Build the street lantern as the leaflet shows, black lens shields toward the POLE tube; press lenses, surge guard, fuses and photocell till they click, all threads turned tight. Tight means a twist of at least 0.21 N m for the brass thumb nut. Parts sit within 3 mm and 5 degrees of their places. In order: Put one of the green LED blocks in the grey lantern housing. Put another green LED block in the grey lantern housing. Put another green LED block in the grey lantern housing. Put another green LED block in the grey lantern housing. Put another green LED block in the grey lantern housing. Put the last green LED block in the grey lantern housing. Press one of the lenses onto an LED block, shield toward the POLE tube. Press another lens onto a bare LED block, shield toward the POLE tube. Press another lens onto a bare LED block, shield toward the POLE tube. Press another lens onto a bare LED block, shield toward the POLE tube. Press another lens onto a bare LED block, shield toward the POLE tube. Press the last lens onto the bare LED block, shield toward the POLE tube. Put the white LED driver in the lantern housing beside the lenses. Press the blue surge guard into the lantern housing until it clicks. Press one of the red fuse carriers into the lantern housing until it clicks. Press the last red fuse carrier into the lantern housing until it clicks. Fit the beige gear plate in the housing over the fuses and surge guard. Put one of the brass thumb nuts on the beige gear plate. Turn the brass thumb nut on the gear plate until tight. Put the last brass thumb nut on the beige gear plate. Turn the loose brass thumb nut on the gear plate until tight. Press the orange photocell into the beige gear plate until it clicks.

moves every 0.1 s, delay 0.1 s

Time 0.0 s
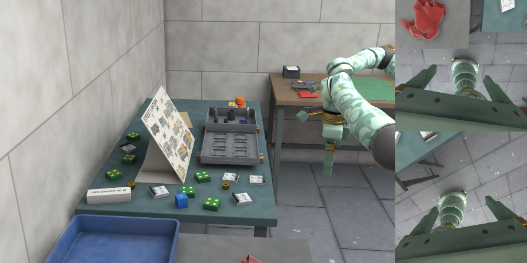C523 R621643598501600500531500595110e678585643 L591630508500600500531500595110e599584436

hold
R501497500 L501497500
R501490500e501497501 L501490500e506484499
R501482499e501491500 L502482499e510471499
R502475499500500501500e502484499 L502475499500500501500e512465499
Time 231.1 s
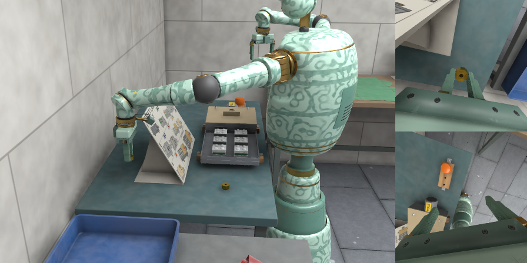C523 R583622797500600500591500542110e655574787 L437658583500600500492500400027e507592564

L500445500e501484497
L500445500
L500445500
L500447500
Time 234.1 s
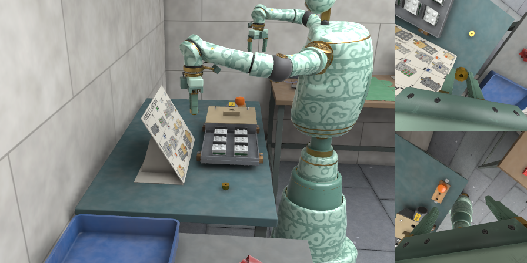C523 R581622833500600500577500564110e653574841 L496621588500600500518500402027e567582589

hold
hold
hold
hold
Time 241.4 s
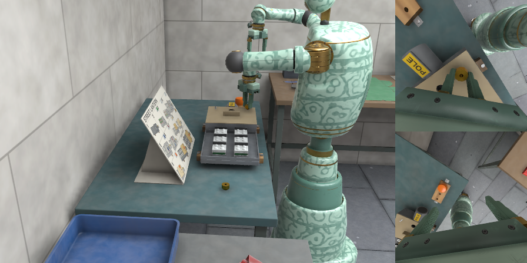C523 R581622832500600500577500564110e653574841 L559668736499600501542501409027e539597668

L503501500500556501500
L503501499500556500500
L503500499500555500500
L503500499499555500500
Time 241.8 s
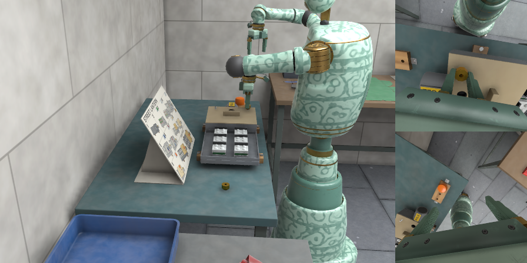C523 R581622833500600500577500564110e653574841 L559668736499600501466501406027e539601667

L503500498499555500500
L503500498500555500500
L502500498499556500500
L502500498499555501500
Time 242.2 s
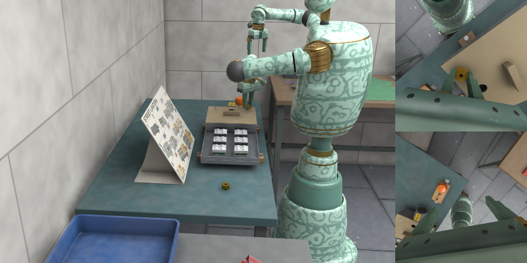C523 R581622833500600500577500564110e653574841 L560668737500600501410500457027e540606667

L502500497500555501500
L502500497499555501500
L501500497499555501500e504514499
L501500497499555501500
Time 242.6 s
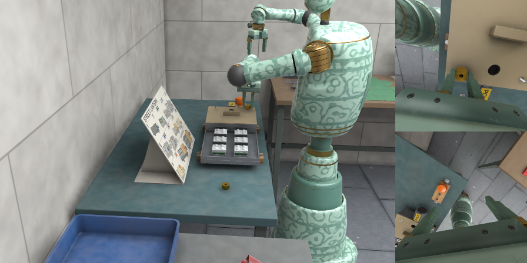C523 R581622833500600500577500564110e653574841 L560669737500600501405499532027e541611666

L500500497499552501500
L500500498499534501500
hold
L500500498500503501500
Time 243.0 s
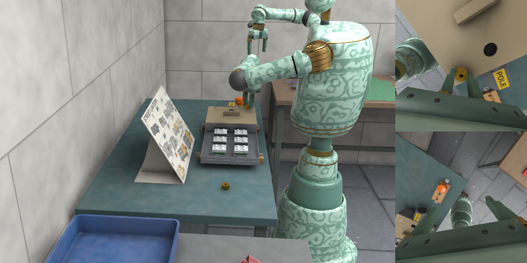C523 R581622832500600500577500564110e653574841 L560669737500600501432499573027e543614666

hold
hold
L500500498500500501511
hold
hold
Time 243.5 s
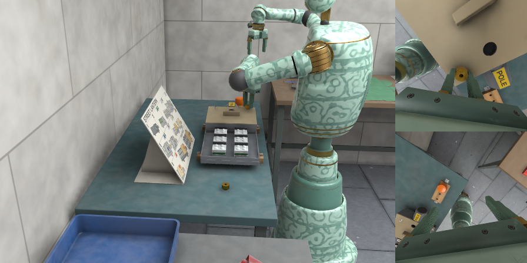C523 R581622832500600500577500564110e653574841 L560669736500600501432499573038e542614666

hold
L500499500500497500500
L500499500500479500500
L500500499500458500500
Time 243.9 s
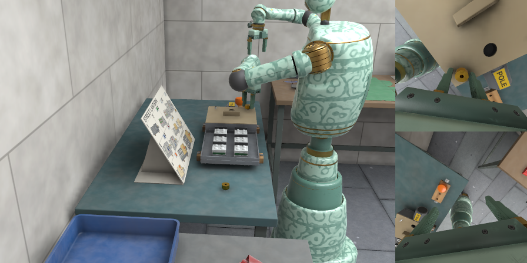C523 R581622832500600500577500564110e653574841 L560669736499600501429499570038e542613666

L500500499500447500500
L500500500500446499500
L500499500501445500500
L501499500501445500500
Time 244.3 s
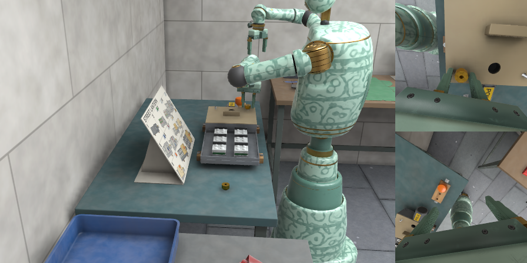C523 R581622832500600500577500564110e653574841 L560669736500600500400499504038e541608666

L501499500500445500500
L500500500500445499500
L500500500500445499500e498492501
L500499500501446500500
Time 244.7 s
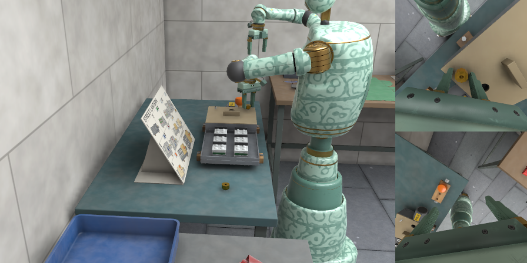C523 R581622832500600500577500564110e653574841 L560669736499600501427500432038e540604667

L501499499500446500500
L501499500500445500500
L501500500500445500500
L500500500500446500500
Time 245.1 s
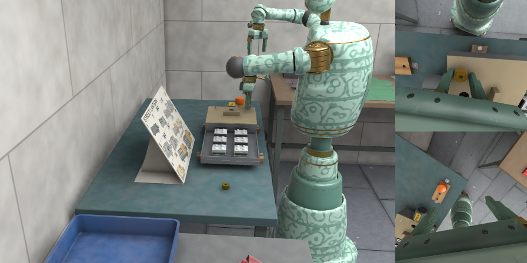C523 R581622832500600500577500564110e653574841 L560669736499600501496501400038e539599669

L500500499501446499500
L500499499501445499500
L500499500500444500500
L501500500500445500500
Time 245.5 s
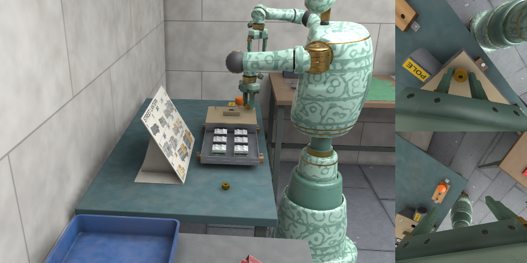C523 R581622832500600500577500564110e653574841 L560669736499600501568501427038e539594670

L501500500500446500500
L500499500500445500500
L500499499500445500500
L500499499501445500500e501490503
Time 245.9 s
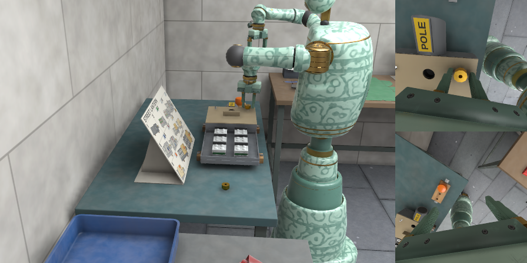C523 R581622832500600500577500564110e653574841 L560669736498600500600502496038e539588672

L501500500501446499500
L501500500501446499500
L500499500500445500500
L500499499500446500500
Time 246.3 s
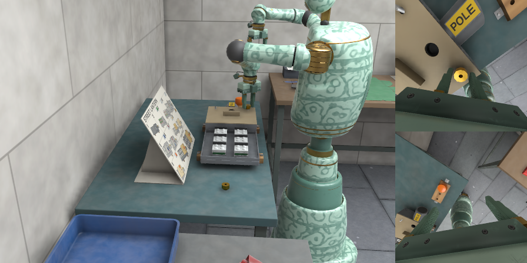C523 R581622832500600500577500564110e653574841 L560669736499600501574500568038e540583674

L500500500500445500500
L501500500500449499500
L501499500500466500500
L500499499
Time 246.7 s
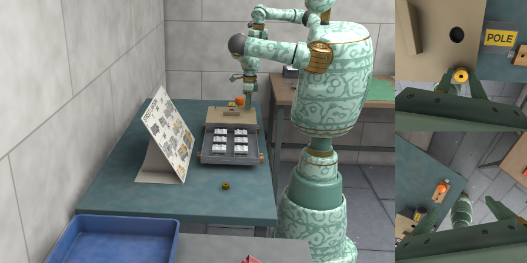C523 R581622832500600500577500564110e653574841 L560669737499600500509500600038e542578677

hold
L500500499501500500462
L501500500
hold
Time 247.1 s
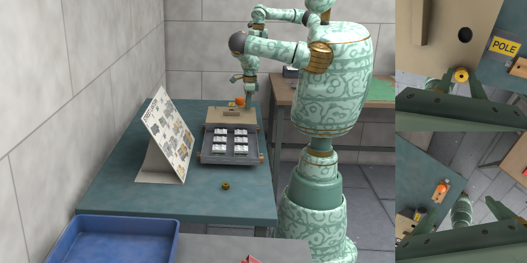C523 R581622832500600500577500564110e653574841 L560669737499600501504499600027e542578676

hold
L501500499500504500500
L501500499499522500500
L501500499499542500500
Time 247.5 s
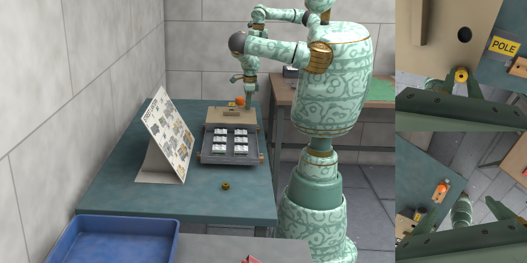C523 R581622832500600500577500564110e653574841 L560669737499600501509499600027e541579676

L501500500499553500500
L501500500499555500500
L501500500499554500500
L501500500499555500500
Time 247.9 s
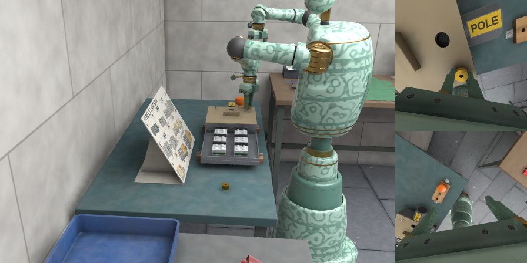C523 R581622832500600500577500564110e653574841 L560669736499600501573500568027e540585673

L501500500499555501500
L501500500499556501500
L501499501499555501500
L502499501500555501500
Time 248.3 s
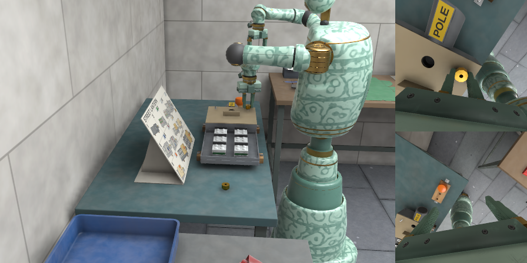C523 R581622832500600500577500564110e653574841 L560669736499600501600501496027e539590671

L502499501500554501500
L502499501500555501500
L502499501500555501500
L502499501500555501500
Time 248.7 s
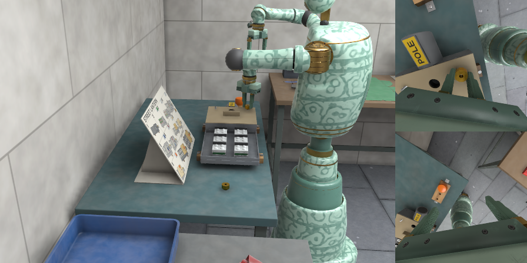C523 R581622832500600500577500564110e653574841 L560669736499600501569501427027e539595669

L502499501500555501500
L502499500500555501500
L503499500500556501500
L503499500500555500500
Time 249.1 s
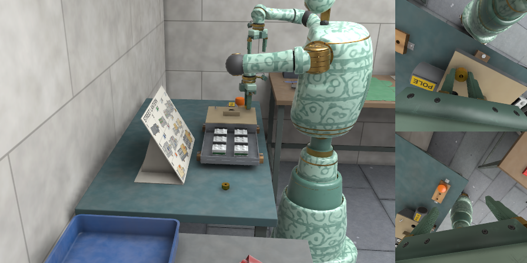C523 R581622832500600500577500564110e653574841 L560669736499600501497500400027e539600668

L503499500500555500500
L503499500500554500500
L502499500500555500500e503515498
L502499500500555500500
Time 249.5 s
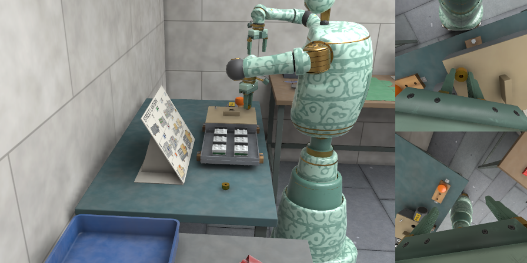C523 R581622832500600500577500564110e653574841 L560669736499600501427500431027e540605667

L502499500500555500500
L502499499500555501500
L502499499500555501500
L502499499499556501500
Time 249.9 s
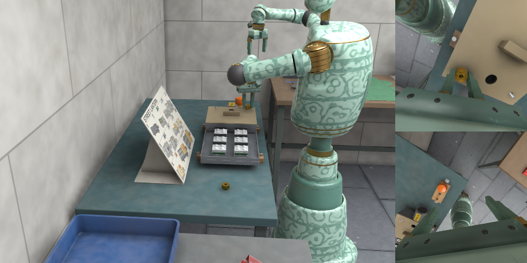C523 R581622833500600500577500564110e653574841 L560669737500600501400500502027e541610666

L501499499499556501500
L501499500500551501500
L501499500500533501500
L501499500500513501500
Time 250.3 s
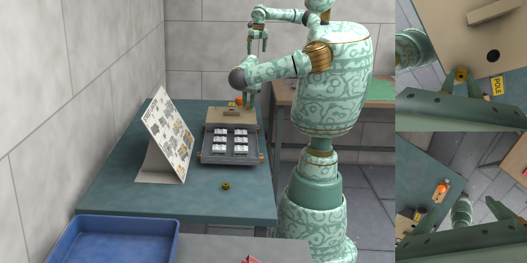C523 R581622832500600500577500564110e653574841 L560669736500600500428500569027e542614666

hold
hold
L501499500500500501511
hold
